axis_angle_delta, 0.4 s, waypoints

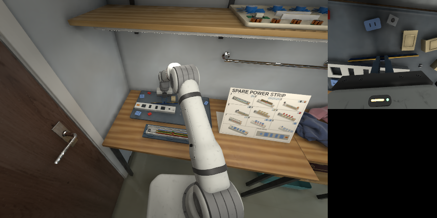R 710 175 34, 0 0 -100, 4 -100 0, 12. Base. Camera 3 153 726, 67 2 -74, 4 -100 0

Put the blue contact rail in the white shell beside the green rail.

position: 0.0 0.0 2.6; rotation: 0.20 -0.95 -0.23 0.1; gripper: 0.0
